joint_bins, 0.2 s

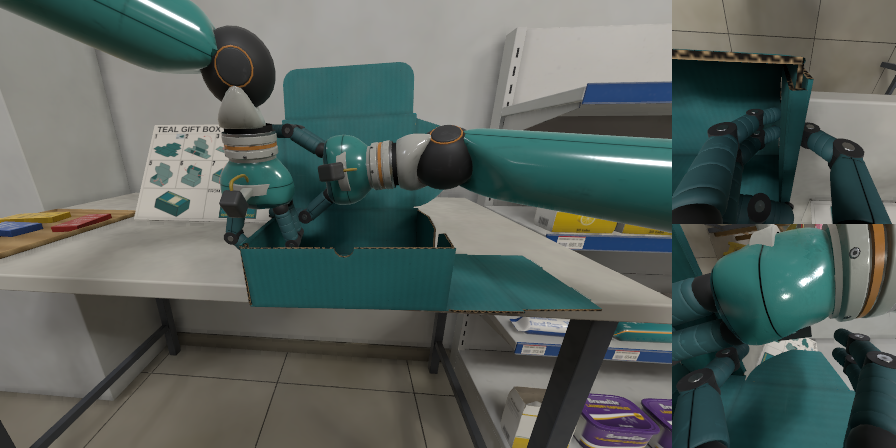R joints 73 35 -52 88 115 -23 -53, 555 135 143, 21 97 -14, 4 14 99, 94, tips 0 -49 148, 12 62 147, -12 63 146. L joints 111 57 -98 105 86 -66 -16, 511 134 33, 16 1 -99, -1 100 1, 6, tips 0 13 144, 12 -11 145, -12 -10 146. Torso joints 431. Base. Head 5 18. Camera 194 8 192, 95 9 -30, 9 -100 0

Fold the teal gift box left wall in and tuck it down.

128 128 128 128 128 128 128 255 128 123 126 128 128 128 128 128 128 128 129 128 128 128 128 127 1 128 128 128 128 128 128 128 128 128 128 128 128 128 128 128
